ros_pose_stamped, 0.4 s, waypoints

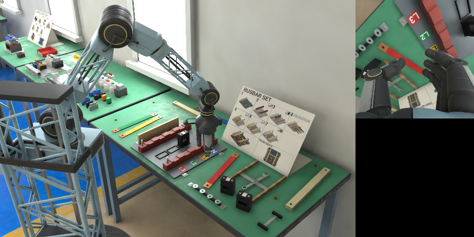R 244 -584 127, 7 3 -100, 96 27 7, 46, tips 0 -36 176, 30 33 178, 0 33 178, -30 33 178. Base. Camera -1123 -823 1066, 84 23 -49, 24 -97 -4
pose: {position: {x: 0.2440, y: -0.5835, z: 0.1274}, orientation: {x: 0.605, y: 0.795, z: 0.031, w: 0.019}}
gripper: {position: 0.0456}
thumb: {thumb_x: 0.0000, thumb_y: -0.0356, thumb_z: 0.1762}
index: {index_x: 0.0303, index_y: 0.0334, index_z: 0.1781}
middle: {middle_x: 0.0000, middle_y: 0.0334, middle_z: 0.1782}
ring: {ring_x: -0.0303, ring_y: 0.0333, ring_z: 0.1782}
base: {forward: 0.0000, left: 0.0000, turn_left: 0.000}

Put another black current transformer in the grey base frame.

pose: {position: {x: 0.1212, y: -0.6889, z: 0.1281}, orientation: {x: 0.777, y: 0.629, z: 0.020, w: 0.022}}
gripper: {position: 0.0457}
thumb: {thumb_x: 0.0000, thumb_y: -0.0351, thumb_z: 0.1762}
index: {index_x: 0.0303, index_y: 0.0327, index_z: 0.1780}
middle: {middle_x: 0.0000, middle_y: 0.0331, middle_z: 0.1781}
ring: {ring_x: -0.0303, ring_y: 0.0328, ring_z: 0.1781}
